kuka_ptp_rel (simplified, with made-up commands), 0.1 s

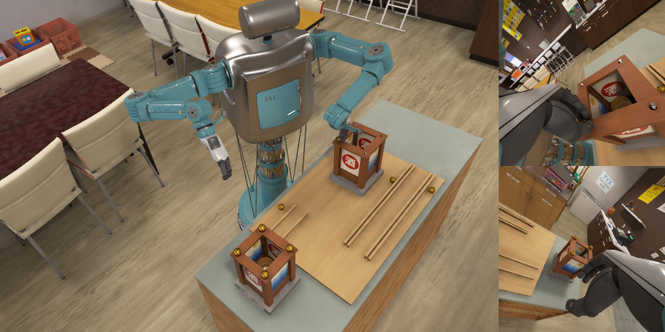R joints 108 89 -88 131 76 -74 44, 401 -360 1156, 0 0 -100, 100 0 0, 46, tips 15 16 124, 21 77 125, 5 77 125. L joints 106 16 -112 93 117 -105 -154, 387 142 1053, 0 0 -100, 70 -72 0, 8, tips 20 -37 122, 23 -57 123, 6 -62 124. Torso joints 380. Base. Camera 1279 -565 2101, -65 22 -73, 42 90 -10

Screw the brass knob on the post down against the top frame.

R: PTP_REL {A1 0.00, A2 -0.18, A3 0.00, A4 -0.04, A5 -0.04, A6 -0.07, A7 0.12}
R: GRIP(45.9)
L: PTP_REL {A1 -0.07, A2 0.09, A3 0.17, A4 0.84, A5 -1.33, A6 -0.28, A7 -1.78}
L: GRIP(2.6)
L: SET_thumb({thumb_x 2.7, thumb_y 3.2, thumb_z 1.6})
L: SET_index({index_x -0.1, index_y -1.7, index_z 1.4})
L: SET_middle({middle_x 0.1, middle_y -4.2, middle_z 1.4})
